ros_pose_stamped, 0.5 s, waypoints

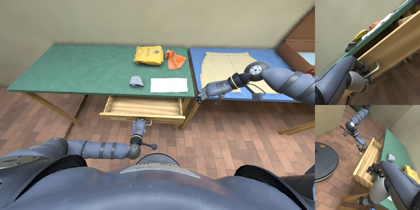R 436 -245 933, 0 0 -100, 0 100 0, 74, tips 15 2 125, 21 91 126, 4 91 125, -13 92 122, -27 91 109. L 376 108 713, 47 0 -88, -88 1 -47, 0, tips 16 -43 122, 20 -55 124, 5 -55 123, -13 -57 121, -28 -59 109. Base. Head 3 58. Camera 120 3 1395, 53 3 -85, 5 -100 0
right_pose: {position: {x: 0.4360, y: -0.2448, z: 0.9328}, orientation: {x: -0.002, y: -1.000, z: 0.000, w: 0.002}}
right_gripper: {position: 0.0743}
right_thumb: {thumb_x: 0.0147, thumb_y: 0.0021, thumb_z: 0.1247}
right_index: {index_x: 0.0211, index_y: 0.0915, index_z: 0.1257}
right_middle: {middle_x: 0.0043, middle_y: 0.0913, middle_z: 0.1253}
right_ring: {ring_x: -0.0127, ring_y: 0.0921, ring_z: 0.1216}
right_little: {little_x: -0.0270, little_y: 0.0908, little_z: 0.1086}
left_pose: {position: {x: 0.3761, y: 0.1081, z: 0.7129}, orientation: {x: -0.683, y: 0.690, z: -0.172, w: 0.170}}
left_gripper: {position: 0.0000}
left_thumb: {thumb_x: 0.0158, thumb_y: -0.0430, thumb_z: 0.1219}
left_index: {index_x: 0.0204, index_y: -0.0549, index_z: 0.1238}
left_middle: {middle_x: 0.0048, middle_y: -0.0545, middle_z: 0.1233}
left_ring: {ring_x: -0.0125, ring_y: -0.0566, ring_z: 0.1212}
left_little: {little_x: -0.0280, little_y: -0.0592, little_z: 0.1094}
base: {forward: 0.0000, left: 0.0000, turn_left: 0.000}
head: {pan: 0.052, tilt: 1.014}

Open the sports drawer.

right_pose: {position: {x: 0.4353, y: -0.2447, z: 0.9331}, orientation: {x: -0.002, y: -1.000, z: 0.001, w: 0.002}}
right_gripper: {position: 0.0741}
right_thumb: {thumb_x: 0.0147, thumb_y: 0.0020, thumb_z: 0.1247}
right_middle: {middle_x: 0.0043, middle_y: 0.0907, middle_z: 0.1253}
right_ring: {ring_x: -0.0127, ring_y: 0.0926, ring_z: 0.1216}
right_little: {little_x: -0.0275, little_y: 0.0929, little_z: 0.1080}
left_pose: {position: {x: 0.3366, y: 0.1082, z: 0.7138}, orientation: {x: -0.685, y: 0.688, z: -0.172, w: 0.169}}
left_thumb: {thumb_x: 0.0178, thumb_y: -0.0624, thumb_z: 0.1127}
left_index: {index_x: 0.0199, index_y: -0.0439, index_z: 0.1190}
left_middle: {middle_x: 0.0040, middle_y: -0.0530, middle_z: 0.1220}
left_ring: {ring_x: -0.0124, ring_y: -0.0536, ring_z: 0.1202}
left_little: {little_x: -0.0273, little_y: -0.0562, little_z: 0.1086}
head: {pan: 0.049, tilt: 1.014}
